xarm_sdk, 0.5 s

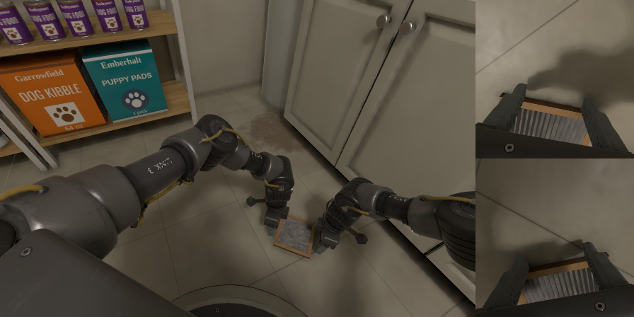R 549 -91 27, -1 7 -100, -100 -5 0, 70. L 541 78 27, 0 -7 -100, 100 5 0, 70. Base. Head 25 46. Camera 123 34 789, 63 29 -72, 42 -91 0
right.set_servo_cartesian([549.2, -91.1, 27.5, 179.9, 4.0, -87.2])
right.set_gripper_position(537)
left.set_servo_cartesian([541.5, 77.6, 27.5, 180.0, 3.9, 93.0])
left.set_gripper_position(538)
base.move(0.0, 0.0, 0.0)
head.move(24.6, 45.9)

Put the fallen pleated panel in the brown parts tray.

right.set_servo_cartesian([549.8, -85.0, 15.1, 179.9, 4.0, -87.2])
left.set_servo_cartesian([541.9, 73.1, 15.2, 180.2, 4.0, 93.2])
head.move(24.6, 46.0)
